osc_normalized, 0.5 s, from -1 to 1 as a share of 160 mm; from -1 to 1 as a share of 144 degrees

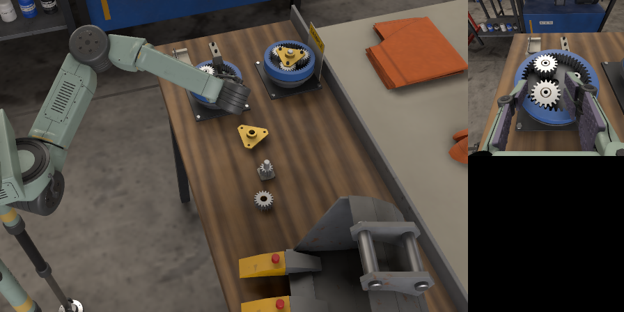R 744 207 104, 6 82 -57, 100 -8 -1, 55. Base. Camera 409 -850 1181, 22 58 -79, 94 -35 0

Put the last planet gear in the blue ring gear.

[-0.058, -0.667, 0.106, -0.114, 0.076, -0.222, -0.06, 0.000, 0.000, 0.000]
